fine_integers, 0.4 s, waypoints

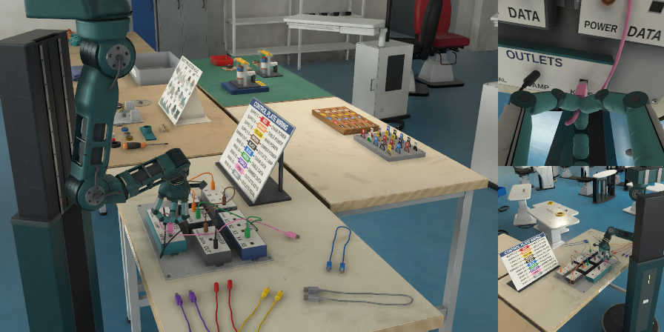R 141 207 913, -17 1 -98, 14 -99 -3, 1, tips 0 -10 138, 6 3 135, -8 5 137. Base. Camera 681 -1324 1744, -18 91 -37, 98 19 0
14149,20706,91336,-31014,-2217,2721,82,0,-957,13752,588,340,13478,-846,488,13740,0,0,0

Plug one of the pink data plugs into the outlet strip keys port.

14134,20688,90798,-31013,-2224,2717,0,0,-472,13434,367,227,13322,-283,110,13329,1,0,-1
